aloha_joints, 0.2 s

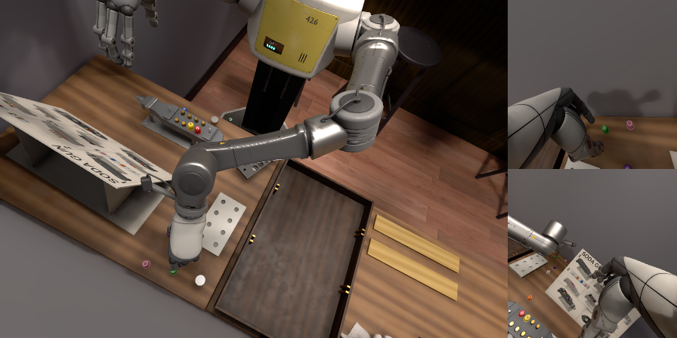R joints 90 81 -42 109 -91 98 -130, 514 -258 374, 0 0 -100, 100 0 0, 104, tips 9 -10 133, 25 112 135, 7 113 135, -11 113 131. L joints 98 20 -97 67 69 -67 106, 821 -48 108, 6 -16 -99, -89 -45 2, 22, tips 14 -24 134, 16 -77 135, 7 -47 80, -11 -44 71. Torso joints 654. Base. Camera 882 40 766, -46 1 -89, -34 92 19
[1.718, 0.348, -1.693, 1.162, 1.200, -1.168, 1.853, 0.21, 0.014, -0.024, 0.134, 0.016, -0.077, 0.135, 0.007, -0.047, 0.080, -0.011, -0.044, 0.071, 1.563, 1.407, -0.729, 1.910, -1.586, 1.716, -2.268, 1.00, 0.009, -0.010, 0.133, 0.025, 0.112, 0.135, 0.007, 0.113, 0.135, -0.011, 0.113, 0.131, 0.654, 0.000, 0.000, 0.000]

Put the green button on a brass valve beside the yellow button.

[1.656, 0.235, -1.711, 0.927, 1.185, -1.162, 1.893, 0.21, 0.014, -0.024, 0.134, 0.017, -0.076, 0.136, 0.007, -0.047, 0.079, -0.011, -0.044, 0.071, 1.562, 1.408, -0.729, 1.910, -1.585, 1.715, -2.267, 1.00, 0.009, -0.010, 0.133, 0.025, 0.112, 0.135, 0.007, 0.113, 0.135, -0.011, 0.113, 0.131, 0.654, 0.000, 0.000, 0.000]
